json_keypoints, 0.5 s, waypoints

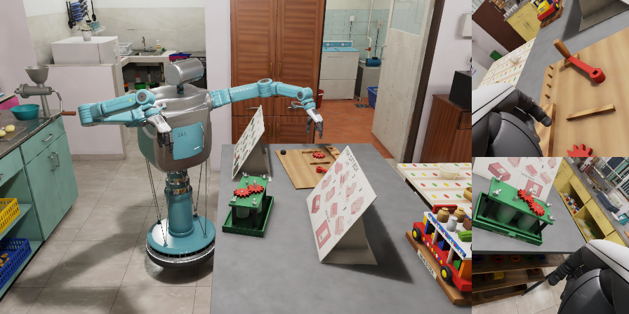R 490 -331 245, 0 1 -100, 100 0 0, 42, tips 15 8 125, 15 86 125, 6 43 74. L 629 491 141, -1 -1 -100, -100 3 1, 47, tips 15 -4 125, 15 -89 126, 6 -44 74. Base. Camera 1803 -1050 854, -70 59 -41, 65 76 -1
{"right": {"points": [489.1, -331.7, 365.2, 458.9, -330.7, 245.1, 520.4, -330.8, 245.4], "thumb": [15.2, 7.9, 124.6], "index": [14.8, 85.5, 125.3], "middle": [5.9, 43.4, 74.5]}, "left": {"points": [630.6, 492.2, 260.9, 595.8, 492.3, 141.2, 663.0, 490.3, 140.6], "thumb": [15.0, -4.3, 124.5], "index": [15.0, -89.3, 125.7], "middle": [6.3, -43.8, 74.2]}, "base": [0.0, 0.0, 0.000]}

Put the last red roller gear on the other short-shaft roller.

{"right": {"points": [489.2, -331.7, 365.2, 459.4, -330.8, 245.1, 520.0, -330.9, 245.4], "thumb": [15.3, 7.2, 124.6], "index": [15.6, 85.9, 125.3], "middle": [5.9, 42.9, 75.0]}, "left": {"points": [653.6, 518.4, 179.4, 619.4, 519.2, 59.5, 687.0, 516.8, 59.3], "thumb": [15.0, -4.0, 124.5], "index": [15.1, -89.5, 125.7], "middle": [6.3, -43.9, 74.3]}, "base": [0.1, -0.2, 0.000]}
